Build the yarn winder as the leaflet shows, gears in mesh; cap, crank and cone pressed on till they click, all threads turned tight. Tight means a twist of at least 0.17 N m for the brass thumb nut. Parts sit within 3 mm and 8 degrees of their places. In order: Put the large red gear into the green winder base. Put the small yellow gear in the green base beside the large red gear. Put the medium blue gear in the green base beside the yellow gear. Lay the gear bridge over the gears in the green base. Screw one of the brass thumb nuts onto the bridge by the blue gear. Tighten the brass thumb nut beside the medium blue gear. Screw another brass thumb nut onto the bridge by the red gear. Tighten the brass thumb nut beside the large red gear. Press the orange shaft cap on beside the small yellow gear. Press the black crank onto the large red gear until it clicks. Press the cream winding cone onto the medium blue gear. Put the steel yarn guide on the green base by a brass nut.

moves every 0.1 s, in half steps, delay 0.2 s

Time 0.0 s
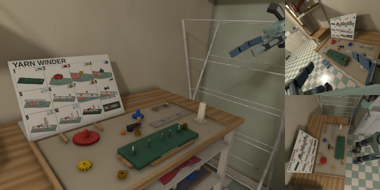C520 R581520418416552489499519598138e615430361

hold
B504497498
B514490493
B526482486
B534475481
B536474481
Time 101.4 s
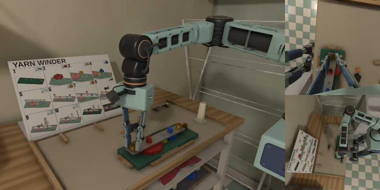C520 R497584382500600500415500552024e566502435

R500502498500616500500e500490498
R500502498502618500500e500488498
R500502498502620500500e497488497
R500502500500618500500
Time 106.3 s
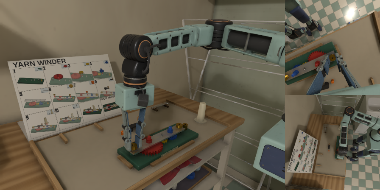C520 R497584382500600500410500456024e566505436

R500500498502618500500e500494500
R500500498502618500500
R500500498500618500500e500488498
R500500500500618500500
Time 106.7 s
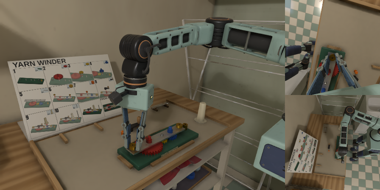C520 R497584382500600500410500543024e566503436

R500500500500618500500e500490498
R500500498500616500500
R500500498500618502500e500490498
R500500498500620500500
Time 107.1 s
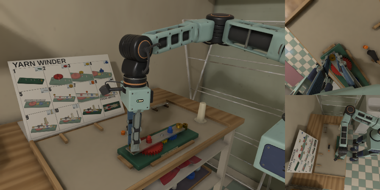C520 R497584382500600500476500597024e566500435

R500500500500618500500e499486496
R500500500500618500500e499488496
R500500500502620500500
R500500498502618500500e497482495
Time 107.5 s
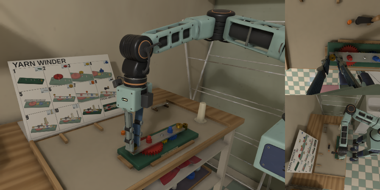C520 R497584382500600500561500579024e566497435

R500500498500618500500
R500500500500620500500e497486495
R500500500500612500500
R500500500500570500500
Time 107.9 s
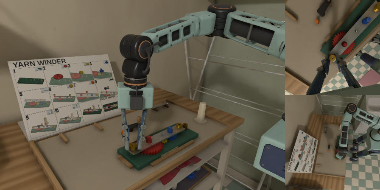C520 R497584382500600500599500514024e566494433

hold
R500500500500496500500
hold
hold
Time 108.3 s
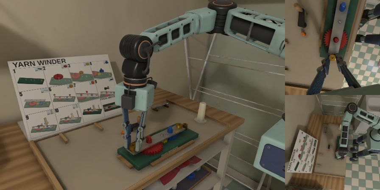C520 R497584382500600500593500463023e565491432

hold
hold
R500500500500498500512
hold
hold
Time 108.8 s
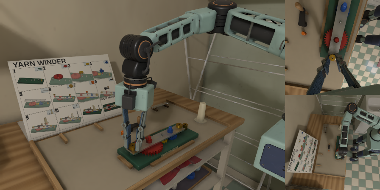C520 R497584382500600500593500464023e565491432

hold
R500496500
R500482502500498500500
R499468504500494502500
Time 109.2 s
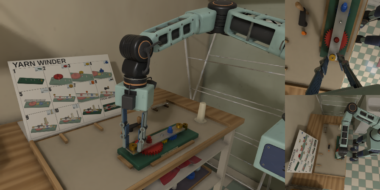C520 R497584382500600500594500465035e565491433

R497472511498480507500
R495486520497462511500e536510520
R493496532498444517500e550524529
R492498541499430521500e561530532
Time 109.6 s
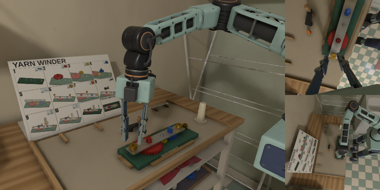C520 R497579384496600499597503476035e568489433

R492500545502424524500e572528532
R491500546505422528497e573536530
R491500546509422529497e572538526
R491500546511422530500e571536520
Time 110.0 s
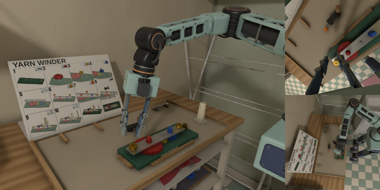C520 R495579392482598494594519527035e581494440

R491500546514424532500e567538514
R491498547518426533500e569540512
R491498546523426534500e566542509
R491500546525428535500e563546505
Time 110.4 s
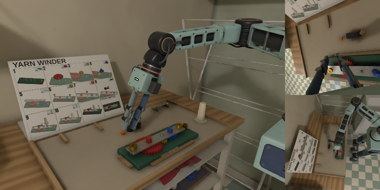C520 R493579402465593487557532575032e596503444

R491500546527430537500e560546502
R492500545529434536500e557548498
R493502541531440534500e549548496
R493504537528448532500e535548493
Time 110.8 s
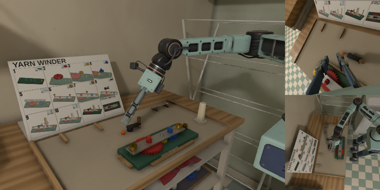C520 R491578412450585481502523597032e610512445

R494522526522464523500e527548493
R497542513514480513500
R499548504506490507500
R499536502
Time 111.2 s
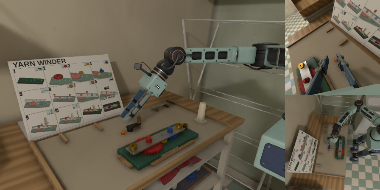C520 R489581419441577477467502594032e618523444

R500522500
R500508500
hold
hold
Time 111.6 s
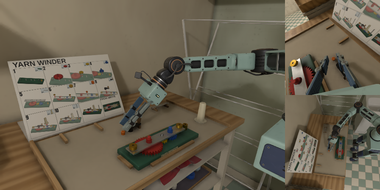C520 R489588419440576477464500593032e619528444

R498510499500500500497
R495520497500500500496
R493526498
R493524498
